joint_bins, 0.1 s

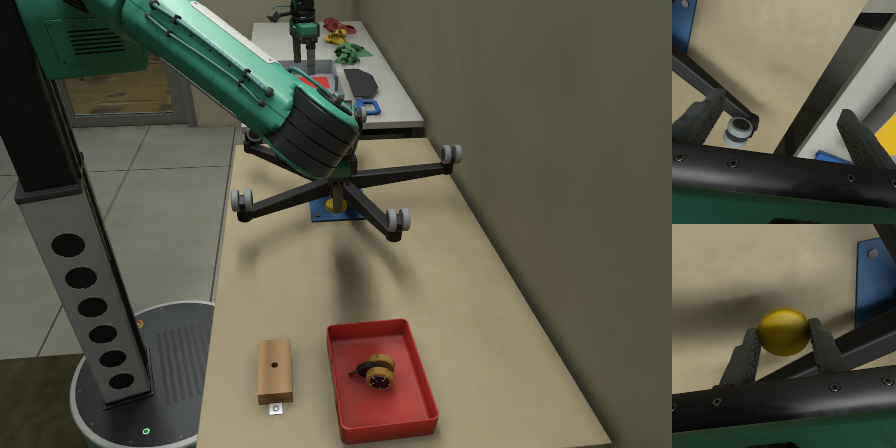R joints 52 46 -90 106 -124 72 -99, 467 -217 138, 0 0 -100, 28 96 0, 47. L joints 68 50 -81 105 -106 85 -126, 558 259 308, 0 0 -100, 0 100 0, 110. Torso joints 851. Base. Camera 103 -1089 748, 31 75 -58, 93 -38 1

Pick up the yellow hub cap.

131 118 129 124 130 134 131 68 128 128 128 128 128 128 128 255 128 128 128 128
